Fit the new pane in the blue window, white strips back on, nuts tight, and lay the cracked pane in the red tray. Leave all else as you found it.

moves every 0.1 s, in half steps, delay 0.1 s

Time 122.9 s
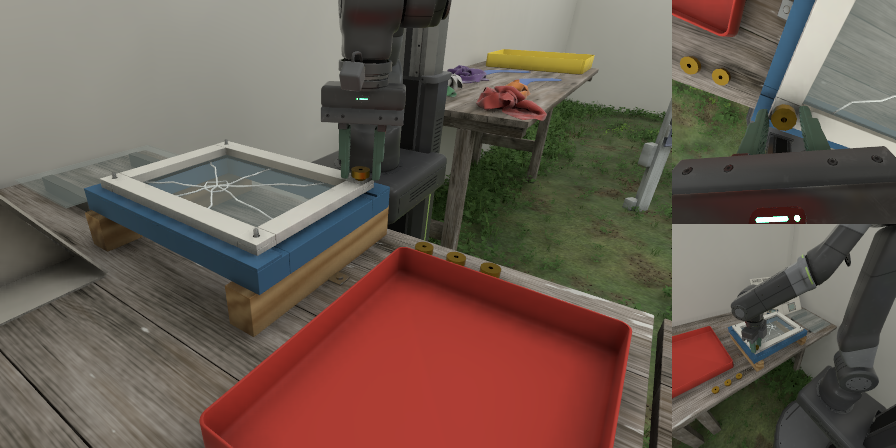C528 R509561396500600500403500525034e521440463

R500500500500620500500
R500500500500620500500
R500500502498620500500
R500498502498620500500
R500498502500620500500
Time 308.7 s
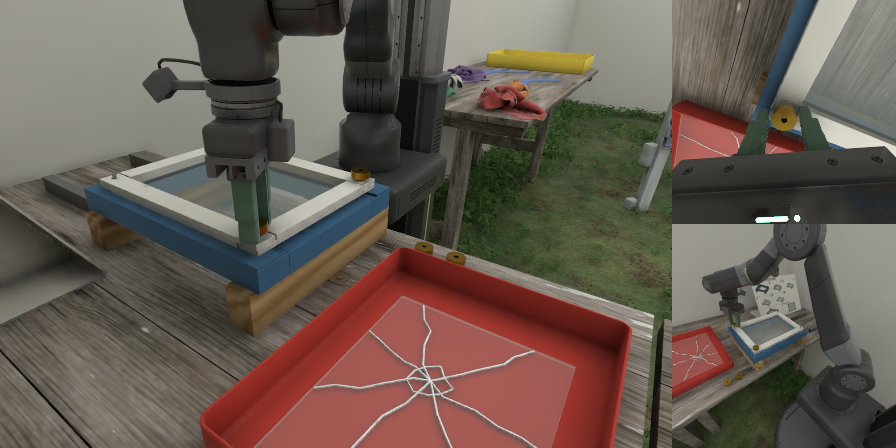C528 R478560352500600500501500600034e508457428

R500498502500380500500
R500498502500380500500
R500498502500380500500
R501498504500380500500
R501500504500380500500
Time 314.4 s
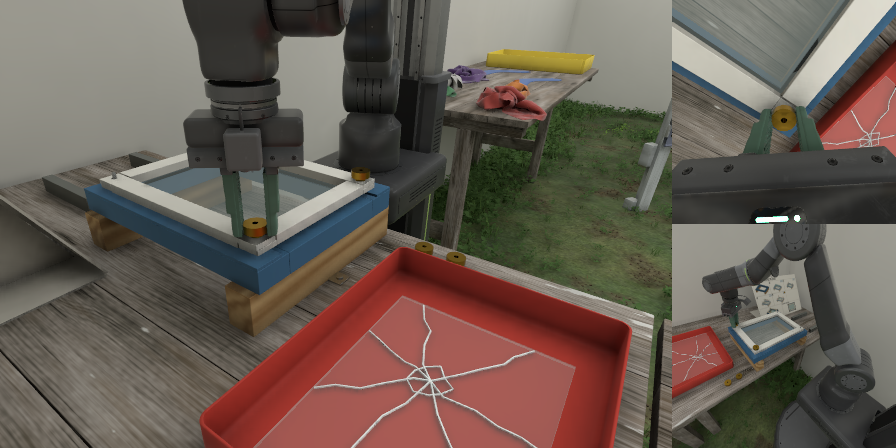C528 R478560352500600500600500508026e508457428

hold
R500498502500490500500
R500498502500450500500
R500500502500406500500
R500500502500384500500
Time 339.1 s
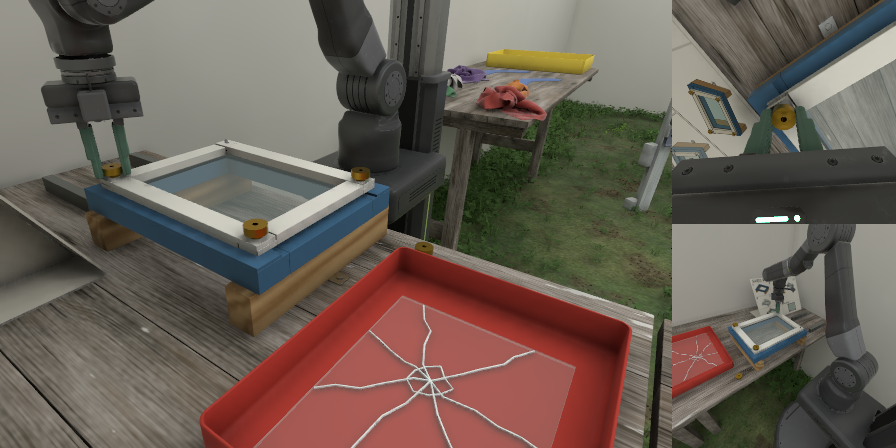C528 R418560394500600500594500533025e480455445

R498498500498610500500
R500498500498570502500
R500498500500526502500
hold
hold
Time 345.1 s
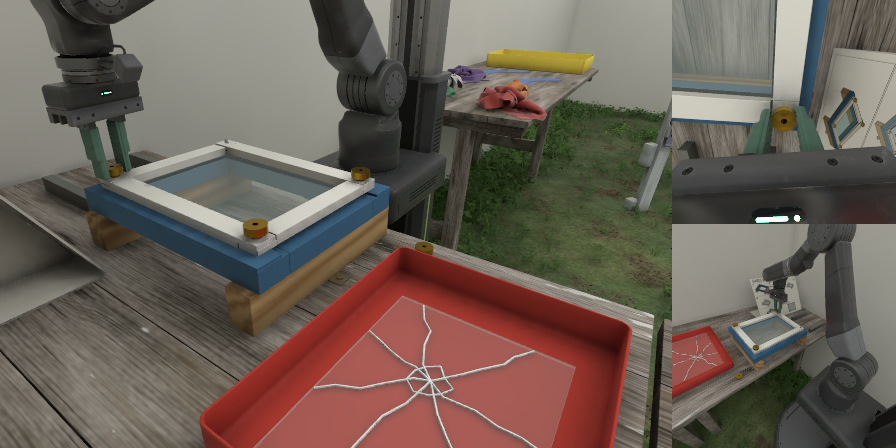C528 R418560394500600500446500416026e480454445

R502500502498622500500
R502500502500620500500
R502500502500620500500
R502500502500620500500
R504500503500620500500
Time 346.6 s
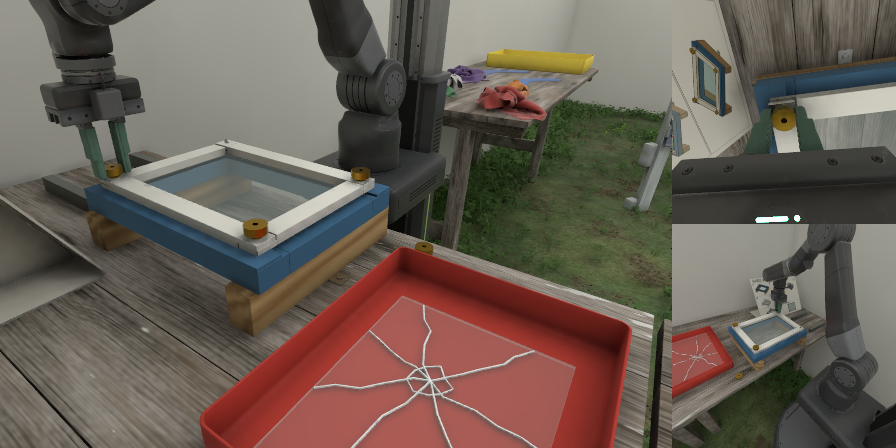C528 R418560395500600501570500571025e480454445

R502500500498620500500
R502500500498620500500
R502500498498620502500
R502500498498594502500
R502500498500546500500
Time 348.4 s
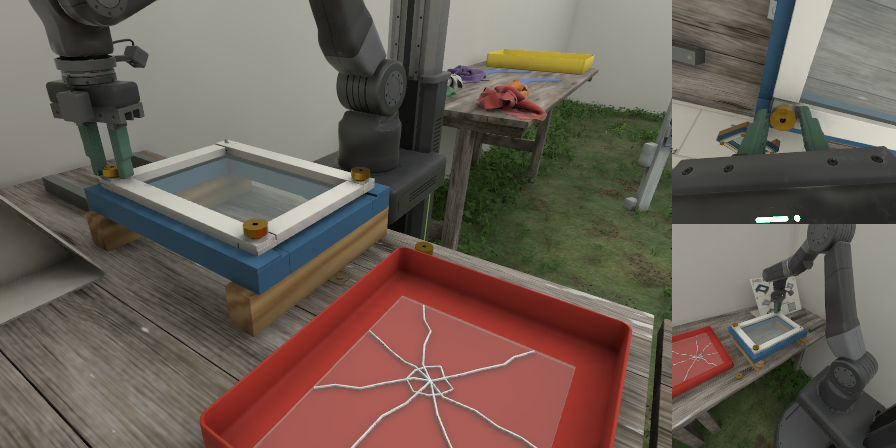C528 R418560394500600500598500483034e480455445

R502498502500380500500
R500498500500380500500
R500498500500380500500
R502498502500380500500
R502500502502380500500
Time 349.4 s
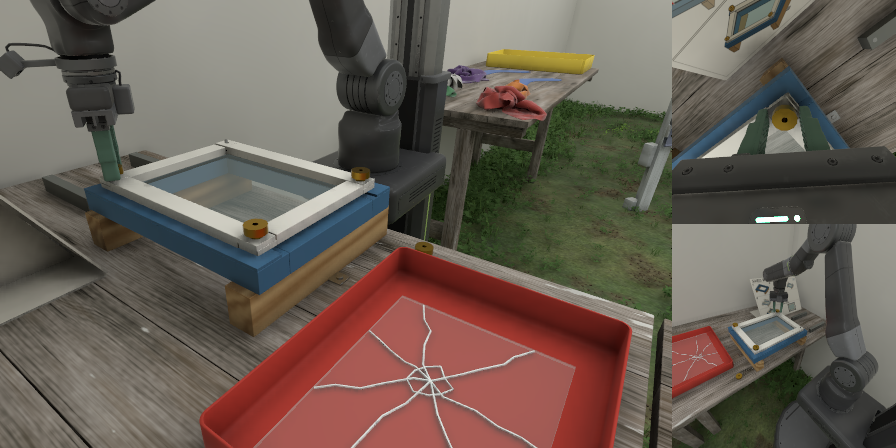C528 R418560395500600500453500588034e480454445

R502498502500380502500
R502498500502380502500
R502498500502380500500
R500500500500380500500
R500498502500380500500
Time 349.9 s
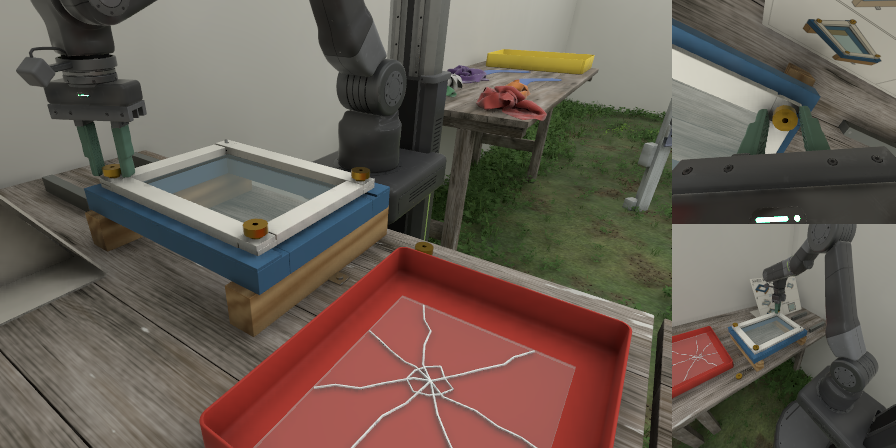C528 R418560394500600500400500497034e480454445

R502498502500380500500
R502498500500380502500
R502500500500380502500
R502498502500380500500
R502498502500380500500
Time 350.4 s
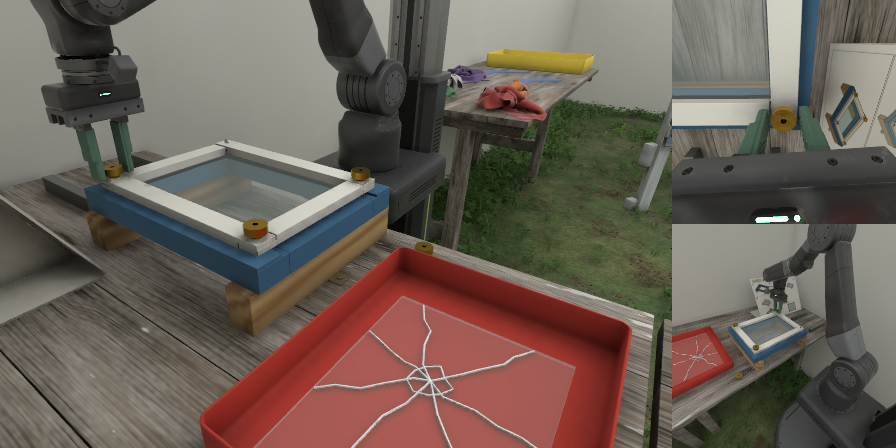C528 R418560394500600500459499409034e480454445

R502498502500408500500
R502498500500454502500
hold
hold
hold
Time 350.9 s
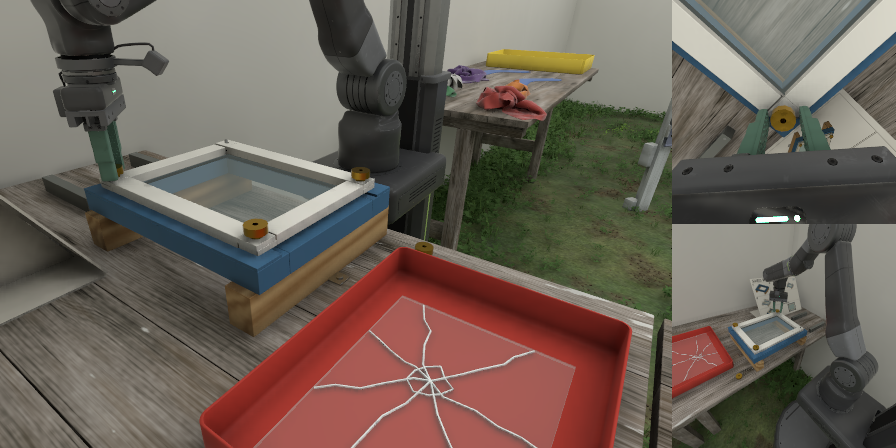C528 R418560394499600500523500403034e480454445

R502500502500500500466
hold
hold
hold
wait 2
R502498500500528500500
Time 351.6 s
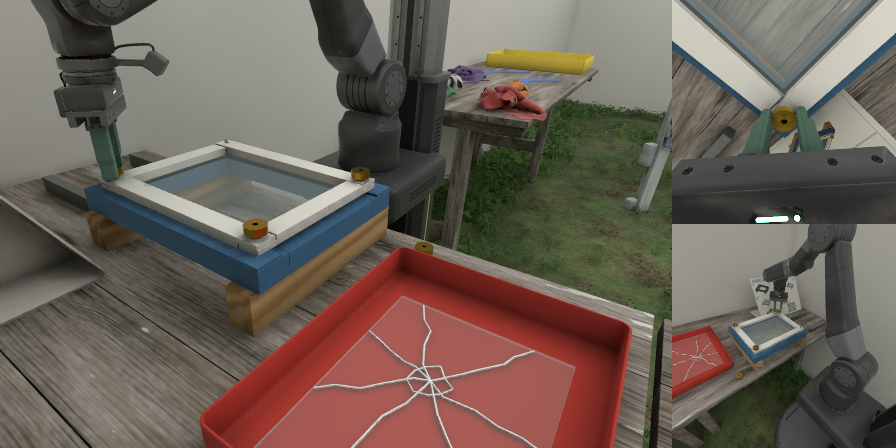C528 R418560395500600500523500403026e480454445

R502498500500574500500
R502498500500608500500
R502498500500618500500
R502498500498620500500
R502498500498620500500
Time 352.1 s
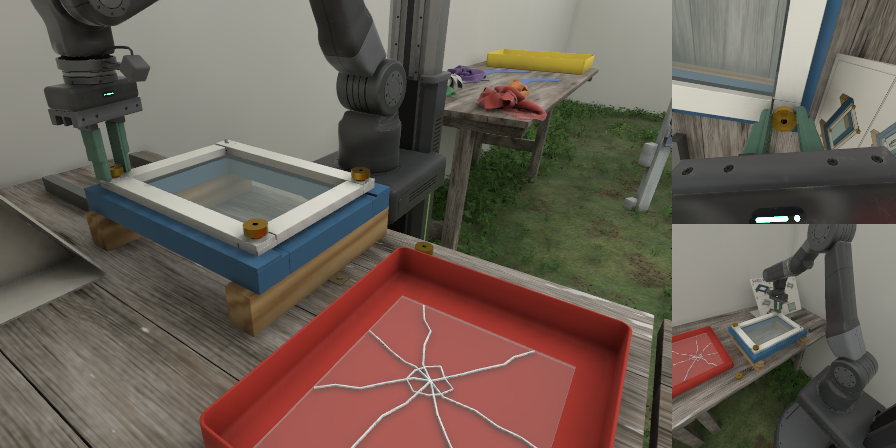C528 R418560395499600500455500410026e480454445

R502498502498620498500
R502498502498620500500
R502498502500622500500
R502498502500622498500
R504498503498620498500
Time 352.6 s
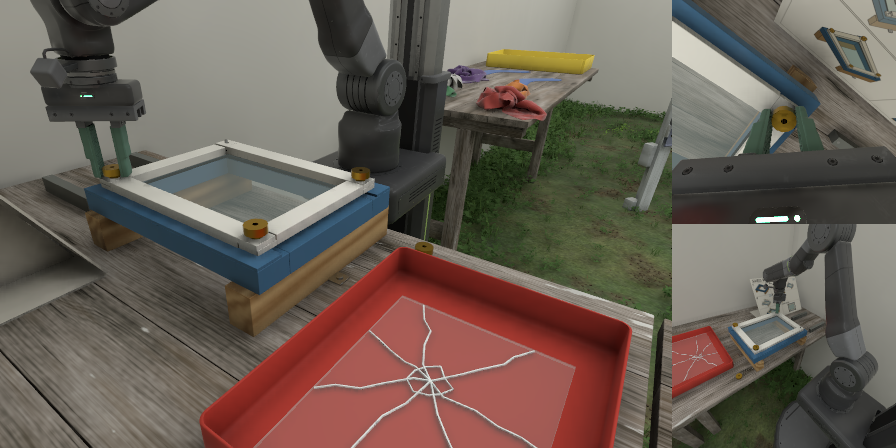C528 R418560394499600500400499501026e480454445

R504498503498620500500
R504498501500622498500
R504498501498622498500
R504498501498620500500
R504498501498620500500
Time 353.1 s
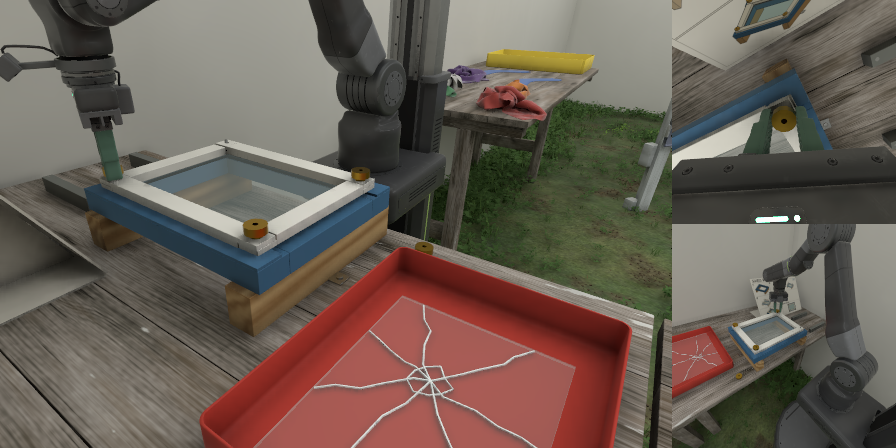C528 R418560395499600500457500590026e480454445

R504498501498620500500
R504498501498620500500
R504498501498620500500
R504498501498620500500
R504498499498620500500
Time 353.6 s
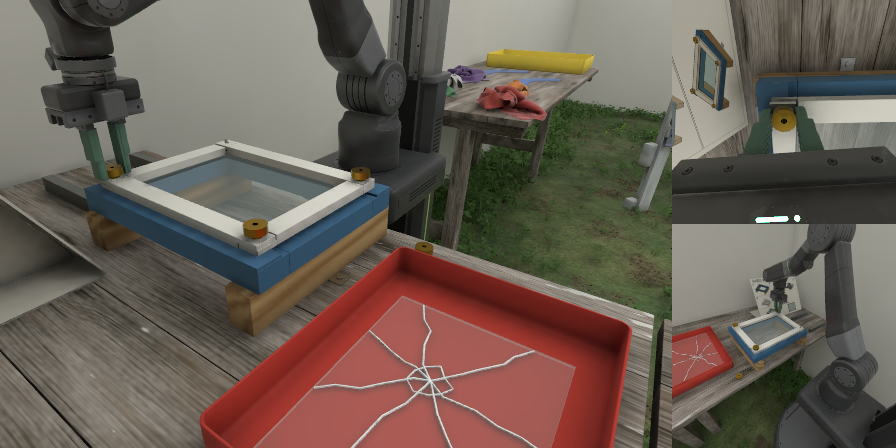C528 R418560395499600500562500578026e480454445

R504498499498622500500
R504498499498622500500
R502498498498620500500
R502498498498592500500
R502498498498546500500
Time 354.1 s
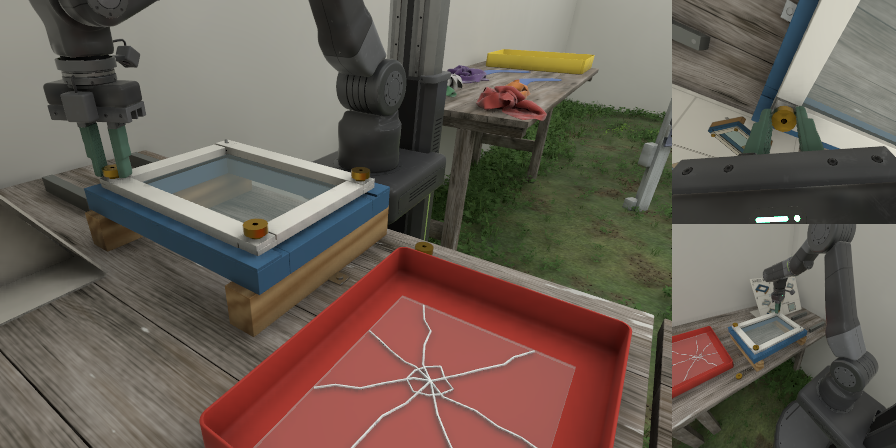C528 R418561395500600500598500479026e480455445

hold
hold
R502498498498500500510
R502498498498500500508
hold
hold
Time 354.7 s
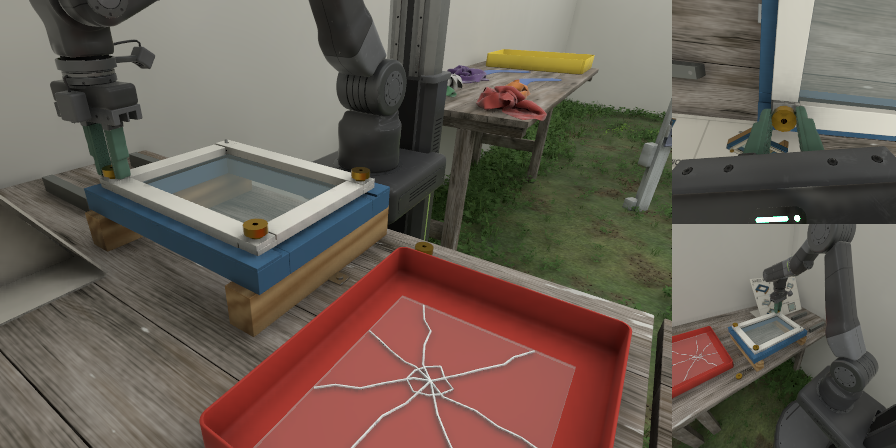C528 R418561395500600500591500459026e480455445

hold
hold
R502498502500492500500
R502498502500450500500
R502498502500406502500
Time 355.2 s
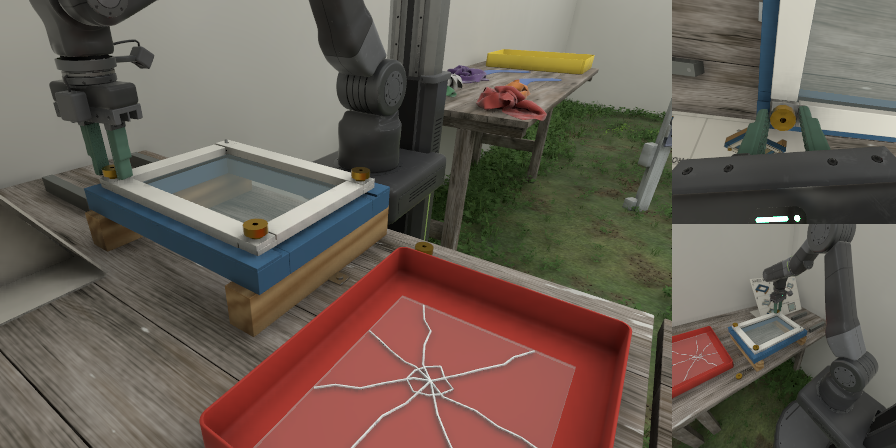C528 R418560395500600500594500465034e480454445

R502498500500384502500
R502498500500380500500
R500500500500380500500
R500500502500380500500
R502498502502380500500
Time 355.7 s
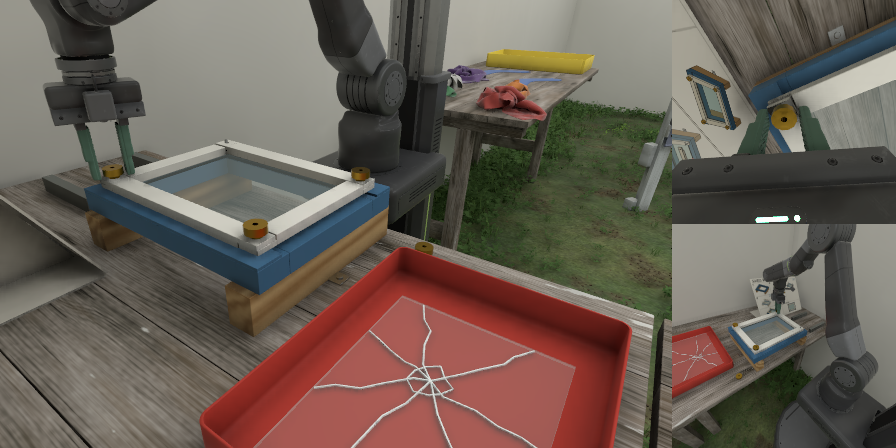C528 R418561394500600499576501565034e480454445

R502498502502380500500
R502500500500380500500
R502498500500380500500
R502498502500380500500
R502498502500380500500
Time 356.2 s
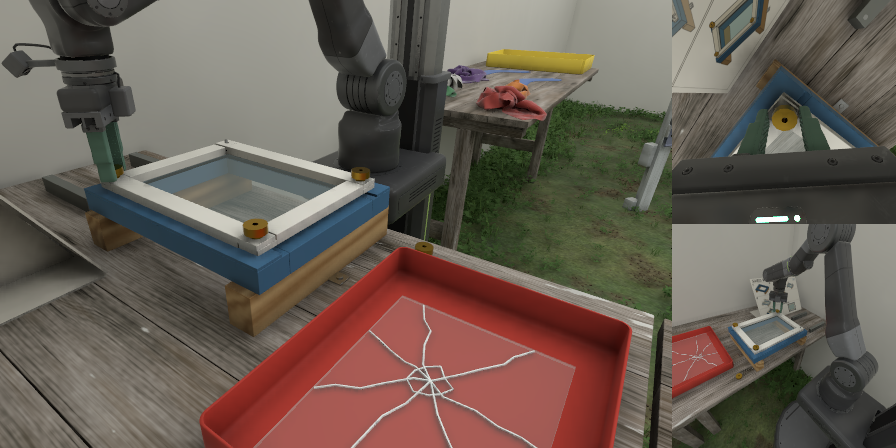C528 R418560394500600500474500597034e480455445

R502498502500380502500
R502498500500380502500
R502498500500380500500
R500500500502380500500
R500500502502380500500
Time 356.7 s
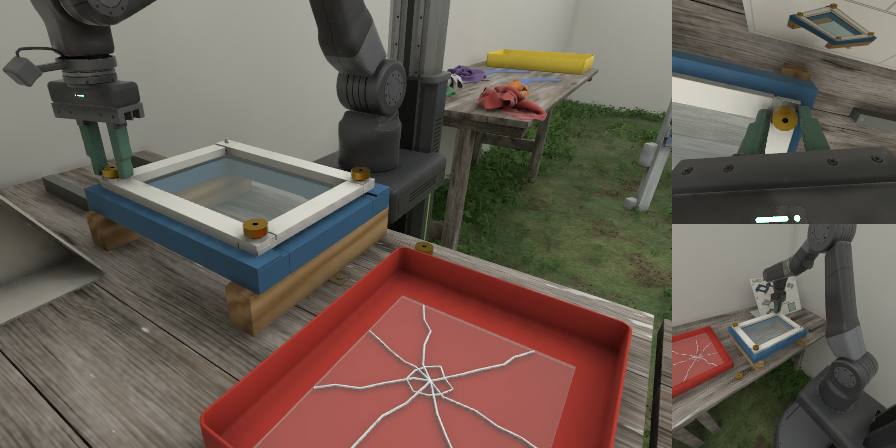C528 R418560394500600500402500519034e480454445

R502498502500380500500
R502498502500380500500
R502498500500380502500
R502498500500380502500
R502498502500380500500
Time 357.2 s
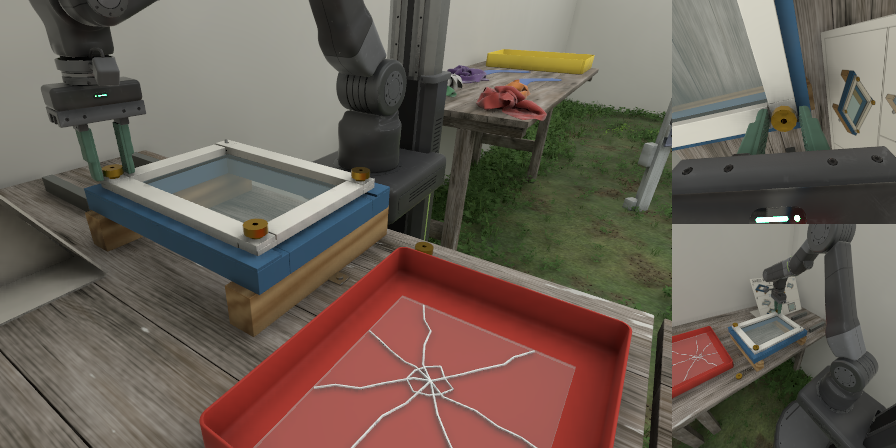C528 R418560394500600500440500420034e480454445

R502498502500380500500
R502500500500388500500
R502498500500430500500
R502498502500474500500
hold
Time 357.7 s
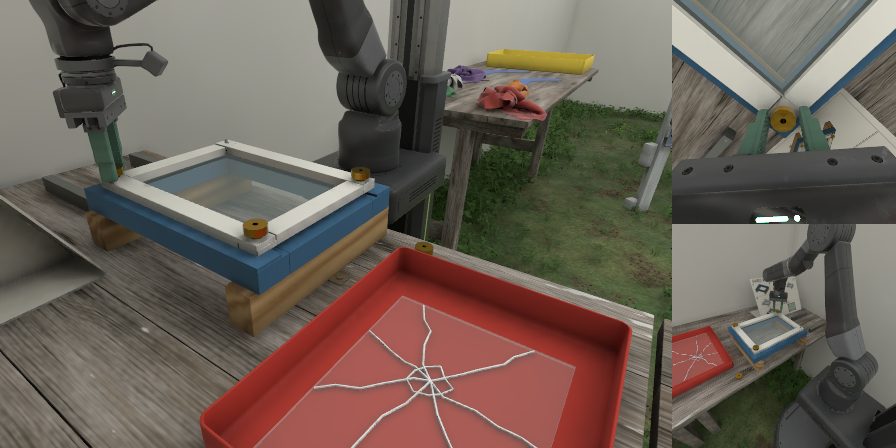C528 R418560394500600500522500402034e480455445

hold
R500500500500502502466
hold
R502498500500500500500
hold
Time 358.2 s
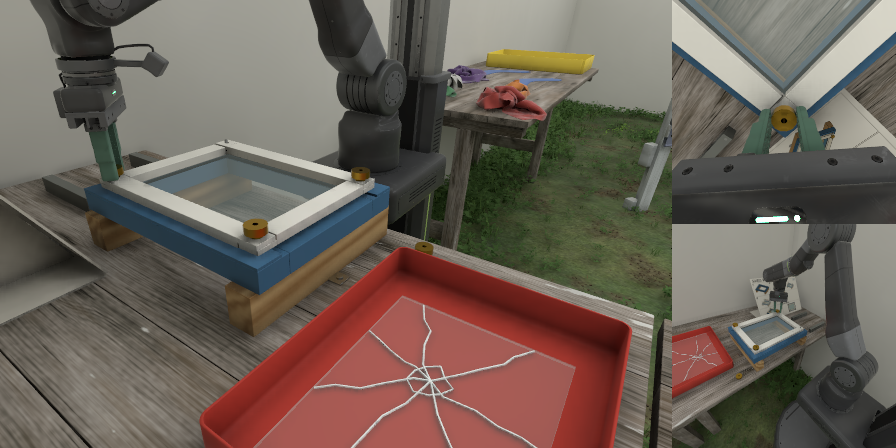C528 R418561395499600500522500402027e480454445

R502498500500508500500
R502498500500550500500
R502498500498594500500
R502498500498616500500
R502498500498620500500
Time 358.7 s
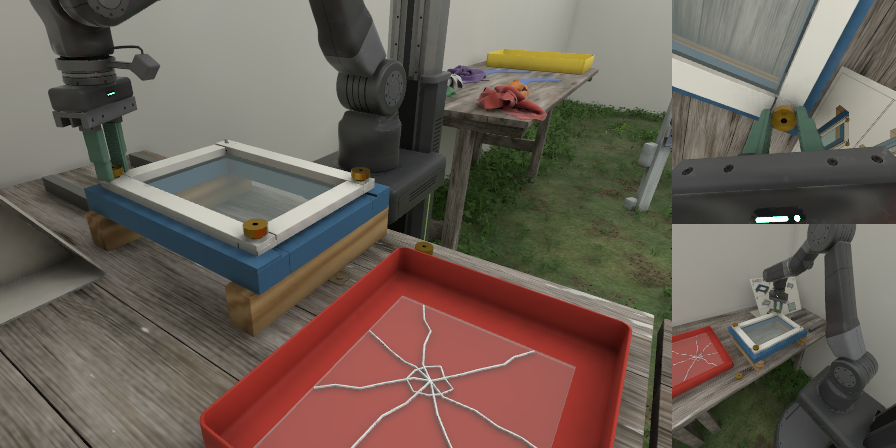C528 R418561395500600500476500403027e480454445

R502498500498620500500
R502498500498620500500
R502498500498620500500
R502498500498620500500
R502498500498620500500
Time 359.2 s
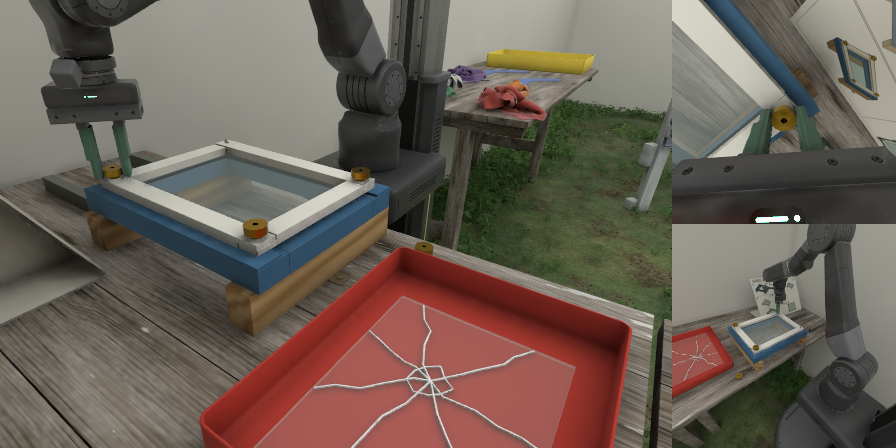C528 R418561395500600500402500479027e480455445

R502498500498620500500
R502498500500622500500
R502498500500622500500
R502498500498620500500
R502498500498620500500
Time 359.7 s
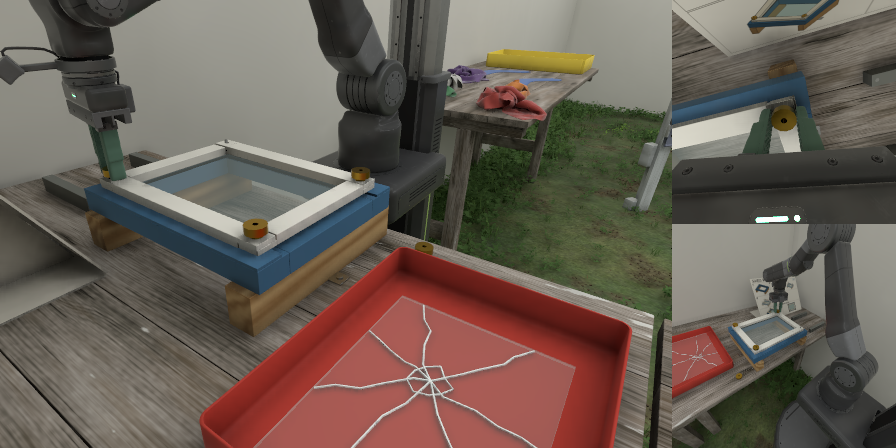C528 R418561395500600500438500579027e480455445

R502498500498620500500
R502498500498620500500
R502498500498620500500
R502498500498620500500
R502498500498620500500
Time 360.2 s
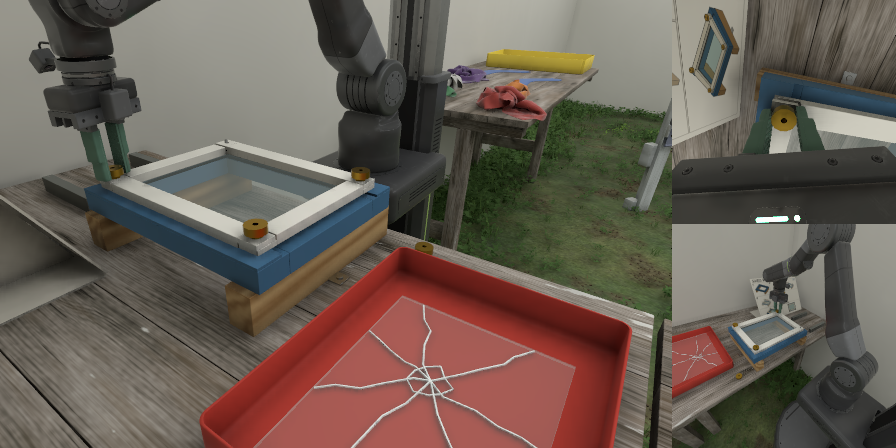C528 R418561395500600500543500590027e480455445

R502498500498622500500
R502498500498622502500
R502498500498620502500
R502498500498620500500
R502498500500612500500
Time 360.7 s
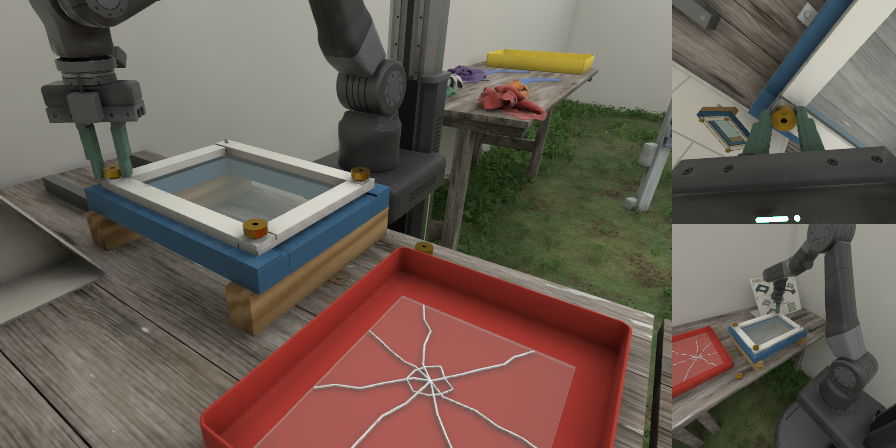C528 R418561395500600500600500501027e480455445

R502498500500572500500
hold
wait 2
R502498500500500500510
R502498500500500500507
hold
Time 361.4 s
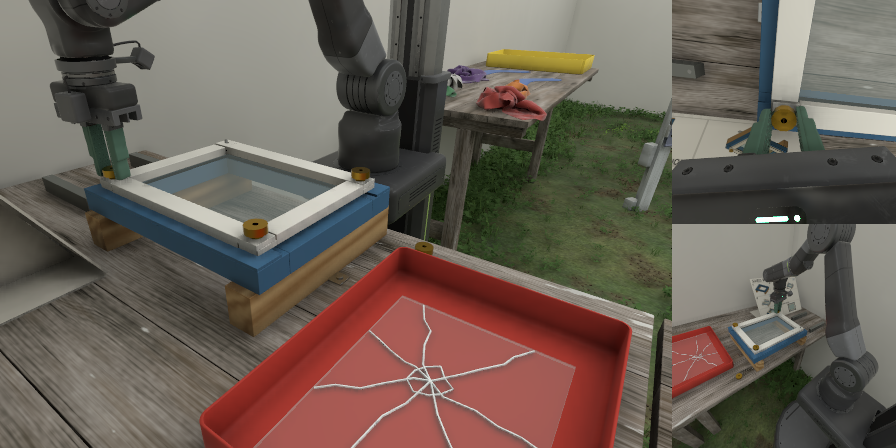C528 R418561395500600500591500459027e480455445

hold
hold
hold
R502498502500474500500
R502498502500428500500
R502498500500394502500
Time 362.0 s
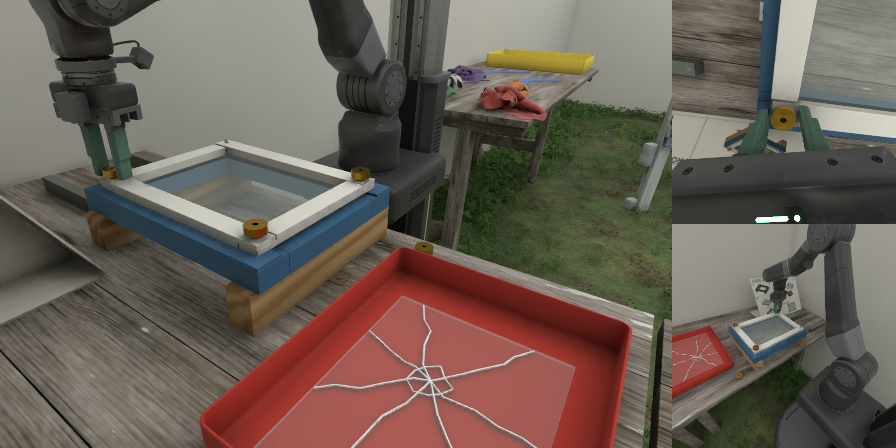C528 R418561395500600500594500466034e480455445

R502500500500382502500
R502500502500380500500
R502498502500380500500
R502498500500382500500
R502498500502382500500
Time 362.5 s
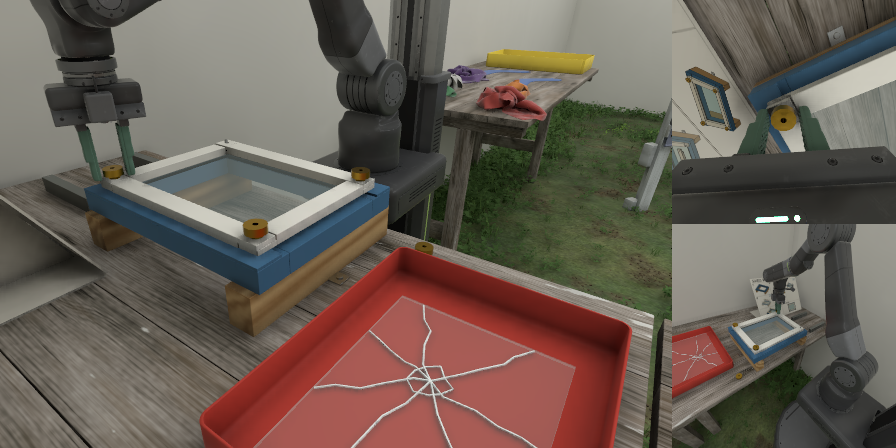C528 R418561395500600500576501565034e480454445

R500500502502380500500
R502498502500380500500
R502498502500382500500
R502498500500382500500
R502500500500380500500
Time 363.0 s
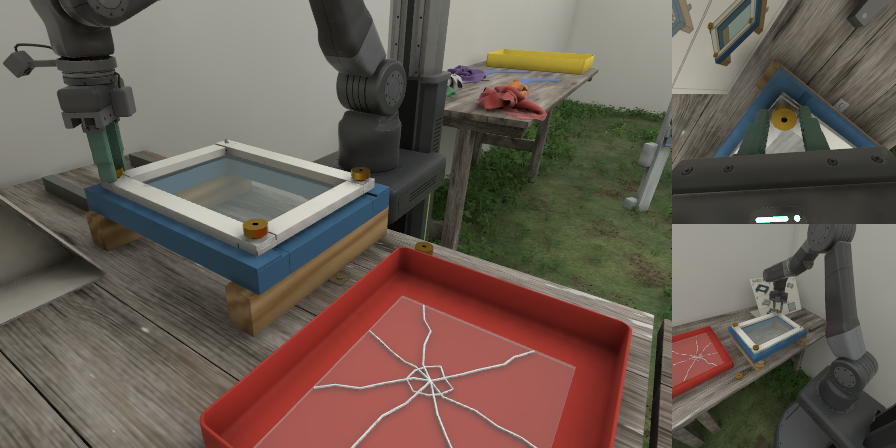C528 R418561395500600500476500597034e480454445

R502498502500380500500
R502498502500382502500
R500498500500382502500
R502500500502380500500
R502500502502380500500
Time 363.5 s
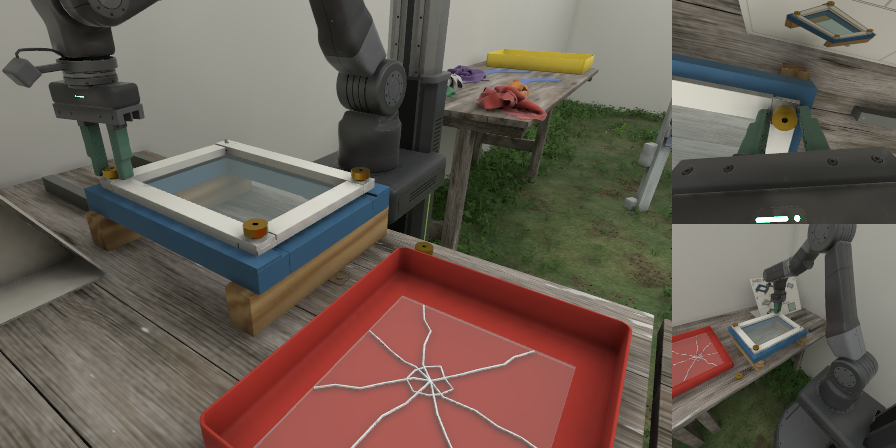C528 R418561395500600499402500522034e480454445

R502498502500382500500
R502496502500382500500
R502498500500380502500
R502500500500380502500
R502498500500382500500
